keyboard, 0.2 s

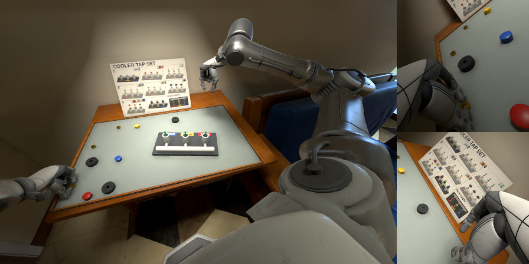R 45 284 579, 0 100 0, -70 0 72, 16, tips 15 28 134, 17 74 136, 7 47 80, -11 43 71. L -475 497 215, -1 100 5, 24 5 -97, 6, tips 17 -33 122, 19 -64 124, 7 -47 74, -11 -45 66. Base. Camera 509, 0 70 71, 100 0 0

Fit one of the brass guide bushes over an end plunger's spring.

L> d15 r16 w5 e2 x6
